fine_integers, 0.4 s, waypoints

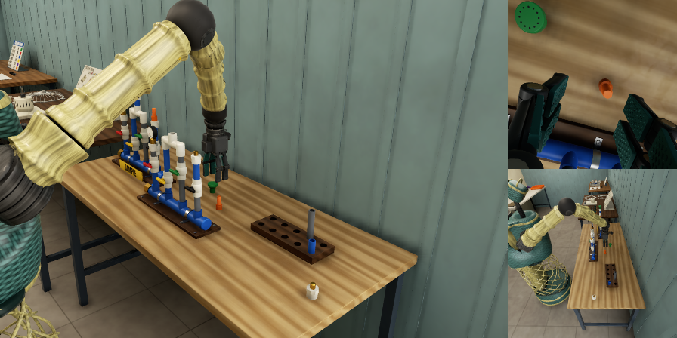R 806 -88 132, 0 0 -100, -17 -98 0, 60. Base. Camera -258 -1084 720, 74 57 -36, 62 -78 3
80636,-8808,13168,-31260,2738,-44,6026,0,0,0

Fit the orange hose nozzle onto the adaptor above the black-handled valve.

79907,-11259,9447,-31275,2906,-113,6026,17,2,6
